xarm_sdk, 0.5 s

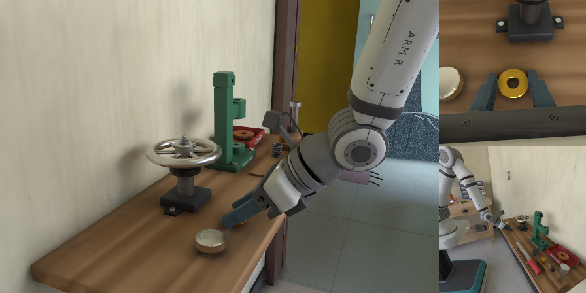R 590 -14 16, 69 31 -65, 41 -91 0, 41. Camera 214 382 314, 68 -66 -32, -69 -72 0
arm.set_servo_cartesian([589.8, -13.7, 16.1, -179.9, -49.5, 24.4])
arm.set_gripper_position(316)

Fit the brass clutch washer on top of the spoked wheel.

arm.set_servo_cartesian([590.4, -12.9, 64.3, -180.1, -49.4, 24.5])
arm.set_gripper_position(242)
